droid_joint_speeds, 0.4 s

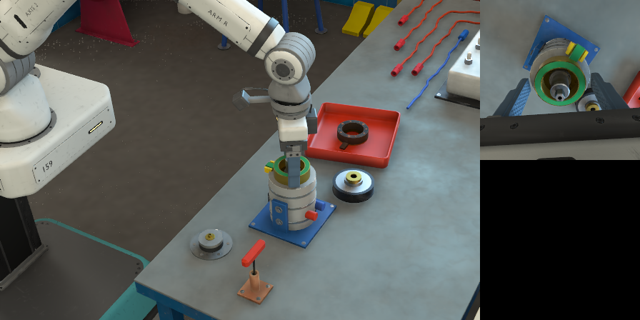R joints -9 42 82 0 57 -24, 674 97 131, -1 0 -100, -54 84 0, 83. Torso joints 376. Camera 1184 -835 971, -44 66 -61, 86 51 -6

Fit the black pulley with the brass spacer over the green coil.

[-0.07, -0.08, -0.32, 0.00, 0.40, 0.04, 0.49, -0.001]
